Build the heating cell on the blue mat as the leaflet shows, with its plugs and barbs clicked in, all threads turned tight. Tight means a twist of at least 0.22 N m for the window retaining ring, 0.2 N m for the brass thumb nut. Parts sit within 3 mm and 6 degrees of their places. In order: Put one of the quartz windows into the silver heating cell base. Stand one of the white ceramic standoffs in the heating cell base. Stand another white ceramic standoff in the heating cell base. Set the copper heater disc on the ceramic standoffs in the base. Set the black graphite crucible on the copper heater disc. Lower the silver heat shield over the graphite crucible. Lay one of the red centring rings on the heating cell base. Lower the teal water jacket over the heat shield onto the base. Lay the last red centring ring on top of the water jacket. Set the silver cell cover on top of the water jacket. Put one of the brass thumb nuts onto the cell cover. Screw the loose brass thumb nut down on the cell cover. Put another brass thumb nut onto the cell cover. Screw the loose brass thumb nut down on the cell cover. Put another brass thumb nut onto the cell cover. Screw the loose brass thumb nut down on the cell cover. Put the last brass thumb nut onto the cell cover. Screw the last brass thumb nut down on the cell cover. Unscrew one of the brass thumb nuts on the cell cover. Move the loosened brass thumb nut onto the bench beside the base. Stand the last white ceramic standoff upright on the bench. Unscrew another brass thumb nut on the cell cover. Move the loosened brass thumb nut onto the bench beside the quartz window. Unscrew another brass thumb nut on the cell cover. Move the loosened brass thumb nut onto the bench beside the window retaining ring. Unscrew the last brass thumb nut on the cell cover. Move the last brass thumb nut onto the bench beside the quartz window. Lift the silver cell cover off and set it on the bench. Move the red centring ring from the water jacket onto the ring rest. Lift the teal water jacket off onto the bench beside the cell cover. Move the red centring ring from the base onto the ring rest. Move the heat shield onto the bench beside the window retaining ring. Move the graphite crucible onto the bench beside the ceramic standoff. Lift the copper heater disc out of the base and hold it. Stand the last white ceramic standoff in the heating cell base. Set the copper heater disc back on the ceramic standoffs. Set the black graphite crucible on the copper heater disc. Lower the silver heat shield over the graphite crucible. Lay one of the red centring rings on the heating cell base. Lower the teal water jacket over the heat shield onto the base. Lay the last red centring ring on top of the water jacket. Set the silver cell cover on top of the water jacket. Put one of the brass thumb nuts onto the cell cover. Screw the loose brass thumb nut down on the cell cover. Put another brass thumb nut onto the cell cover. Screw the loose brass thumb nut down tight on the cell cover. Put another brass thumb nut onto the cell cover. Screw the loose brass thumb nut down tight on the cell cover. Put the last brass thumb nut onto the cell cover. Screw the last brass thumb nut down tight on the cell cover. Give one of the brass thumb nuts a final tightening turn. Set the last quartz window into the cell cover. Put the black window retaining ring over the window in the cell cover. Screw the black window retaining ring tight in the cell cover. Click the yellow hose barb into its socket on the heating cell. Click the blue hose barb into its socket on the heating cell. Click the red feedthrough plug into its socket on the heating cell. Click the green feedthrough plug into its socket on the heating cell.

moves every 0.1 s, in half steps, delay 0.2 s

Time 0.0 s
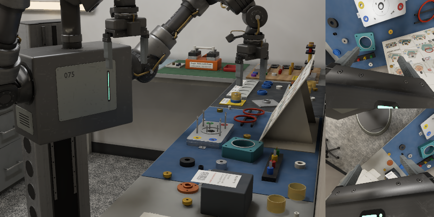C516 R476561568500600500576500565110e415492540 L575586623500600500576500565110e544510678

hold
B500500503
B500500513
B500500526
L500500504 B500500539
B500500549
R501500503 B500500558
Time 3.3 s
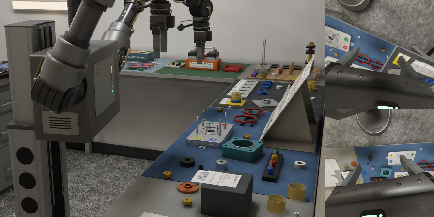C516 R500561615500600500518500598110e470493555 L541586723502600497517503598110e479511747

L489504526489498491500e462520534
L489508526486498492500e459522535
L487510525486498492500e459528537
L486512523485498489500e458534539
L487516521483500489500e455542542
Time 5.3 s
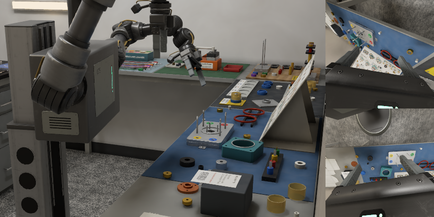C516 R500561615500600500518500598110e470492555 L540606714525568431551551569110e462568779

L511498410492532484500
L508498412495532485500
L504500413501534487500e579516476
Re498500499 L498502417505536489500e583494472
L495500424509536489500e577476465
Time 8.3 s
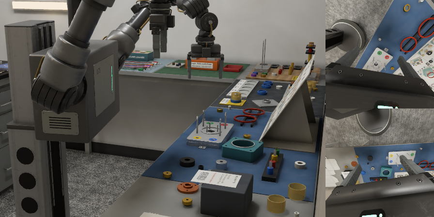C516 R500561615500600500518500598110e470492555 L543597689500600500600500500110e502516736

hold
R505512476500510500460 L500526500
R515524448500520500460 L500558500
R526540416500532500460 L501592498e543558518
R531548394500540500460 L502610496e551572519
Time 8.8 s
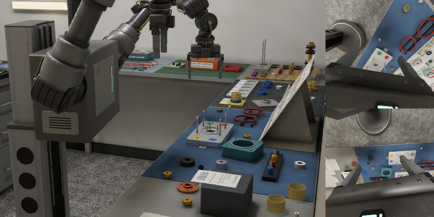C516 R500563612500600500523500597109e471494550 L543600689500600500600500500110e505519736

R533554384500546500460 L501616498
R532556381500546500465 L498604499498500499500e543574511
R530556380500546500500e503536408 L498576499e532562511
R532556381498548499500e488528419 L498550499498500499460
R532554381498548499500e487530426 L500528500500500500460
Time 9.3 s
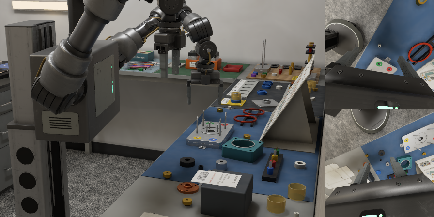C516 R509576584500600501557499582044e476503525 L543627689500600500600500500110e516537740

R532556381500546500500e492538425 L500516500500500500460
R534556380500546500500 L500506500500500500460
R534556380498546499500 L500500500500500500460
R534556382498546499500 L500498500500500500460
R533554384498546499500 L500498500500500500460
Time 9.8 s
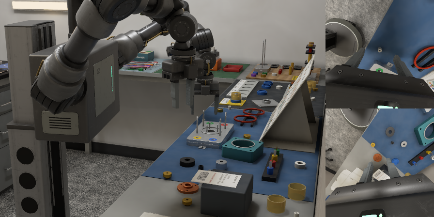C516 R517591552500600501586500551038e474514505 L543633689500600500600500500070e518540740

R534554382498546499500 L500500500500500500471
R534554382498546499500e493546454
R534556380498548499500e493544460
R536556381499548497500e497546464
R535556383499546497500e503546471
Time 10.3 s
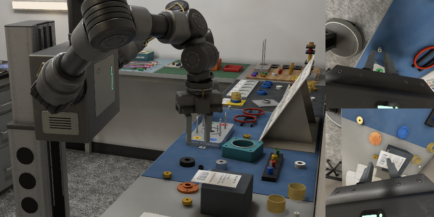C516 R526606521499600500599501510038e472527491 L543633689500600500600500500025e518540740

R535558385498546499500
R527570407498540499500
R521580433498532499500
R515568465499518497500
R507548488
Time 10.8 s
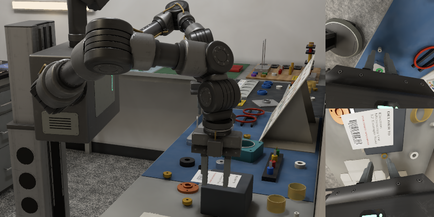C516 R533624493499600500595501470038e475540484 L543633689500600500600500500025e518540740

R504528500
R501514503
R502506501
hold
hold
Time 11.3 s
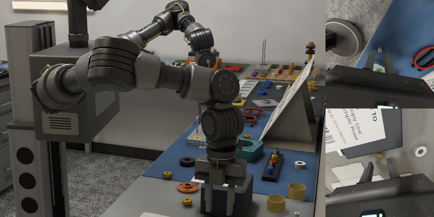C516 R534634490500600500594500465038e476545483 L543633689500600500600500500025e518540740

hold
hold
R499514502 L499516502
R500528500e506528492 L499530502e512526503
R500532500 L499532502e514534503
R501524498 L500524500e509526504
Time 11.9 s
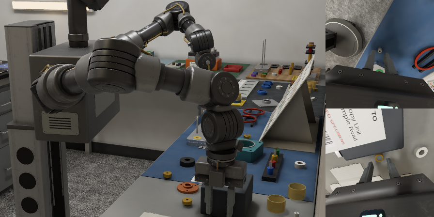C516 R534637490500600500594500466038e477548482 L543636689500600500600500500025e519542740

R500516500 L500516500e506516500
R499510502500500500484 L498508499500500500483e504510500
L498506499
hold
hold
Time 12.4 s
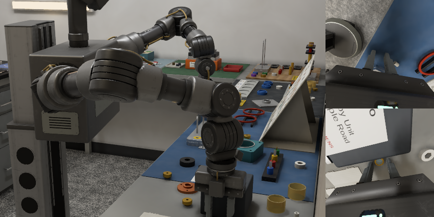C516 R535641490500600500594500466038e477550482 L543640689500600500600500500024e521546740

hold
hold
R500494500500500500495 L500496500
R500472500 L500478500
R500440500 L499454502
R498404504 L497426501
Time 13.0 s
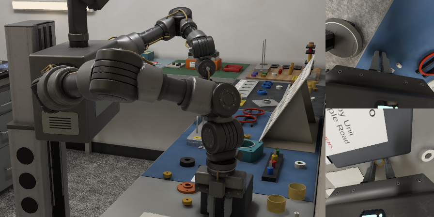C516 R535640490500600500594500466025e477549482 L543639689500600500600500500007e520546741

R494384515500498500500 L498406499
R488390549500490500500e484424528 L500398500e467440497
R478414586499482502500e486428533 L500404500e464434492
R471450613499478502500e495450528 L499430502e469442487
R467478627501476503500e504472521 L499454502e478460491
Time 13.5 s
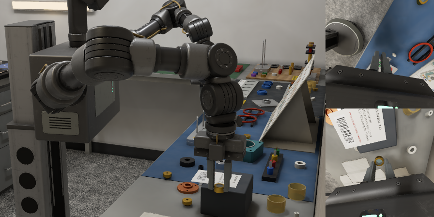C516 R533615497501600500595499470025e473533487 L543618689500600500600500500007e512532741

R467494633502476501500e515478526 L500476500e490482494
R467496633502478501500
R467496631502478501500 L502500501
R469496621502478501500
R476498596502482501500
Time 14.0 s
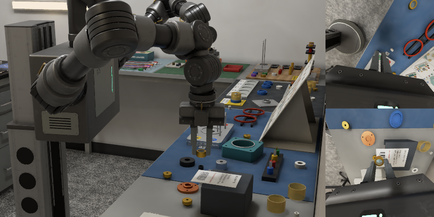C516 R524610530500600499600500491025e477526495 L543609689500600500600500500007e509527740

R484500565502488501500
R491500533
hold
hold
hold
